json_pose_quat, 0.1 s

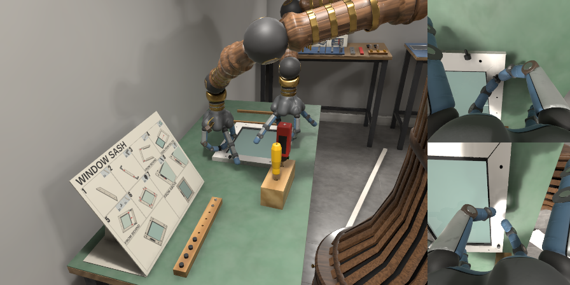R 460 -68 50, 0 0 -100, -64 77 0, 24, tips 0 -22 179, 146 0 158, 0 22 179, -146 0 157. L 721 35 24, 0 0 -100, 77 64 0, 8, tips 0 13 163, 146 0 158, 0 -15 164, -144 0 160. Base. Camera 442 1147 653, 23 -86 -46, -97 -23 -6
{"right": {"position": [0.460, -0.068, 0.050], "rotation": [0.001, 0.342, -0.940, -0.001], "gripper": 0.024, "thumb": [0.000, -0.022, 0.179], "index": [0.146, 0.000, 0.158], "middle": [0.000, 0.022, 0.179], "ring": [-0.146, 0.000, 0.157]}, "left": {"position": [0.721, 0.035, 0.024], "rotation": [0.001, 0.424, 0.906, -0.002], "gripper": 0.008, "thumb": [0.000, 0.013, 0.163], "index": [0.146, 0.000, 0.158], "middle": [0.000, -0.015, 0.164], "ring": [-0.144, 0.000, 0.160]}, "base": [0.000, 0.000, 0.000]}

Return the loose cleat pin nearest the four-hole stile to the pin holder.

{"right": {"index": [0.145, 0.000, 0.157], "ring": [-0.147, 0.000, 0.157]}, "left": {"position": [0.722, 0.035, 0.023], "gripper": 0.000, "thumb": [0.000, 0.011, 0.161], "index": [0.142, 0.000, 0.161], "middle": [0.000, -0.009, 0.160], "ring": [-0.143, 0.000, 0.160]}}
